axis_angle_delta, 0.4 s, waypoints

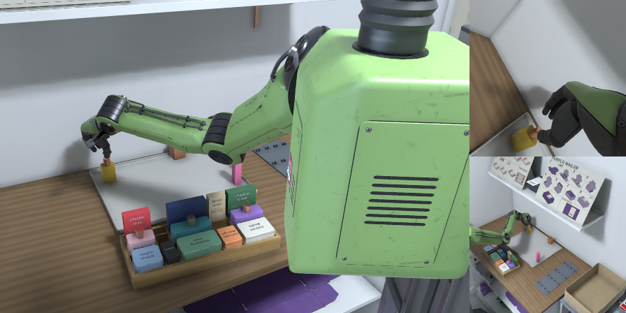R 574 -613 107, -1 -37 -93, 79 -57 22, 29, tips 15 25 124, 24 68 125, 6 69 125, -10 40 66. Base. Camera 185 410 662, 2 -88 -48, -100 -4 2

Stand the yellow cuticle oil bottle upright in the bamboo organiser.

position: -0.7 -0.9 -0.5; rotation: 0.42 0.86 -0.27 13.5; thumb: 0.0 0.0 0.0; index: 0.0 0.0 0.0; middle: 0.0 0.0 0.0; ring: 0.0 0.0 0.0
base: 0.0 0.0 0.0
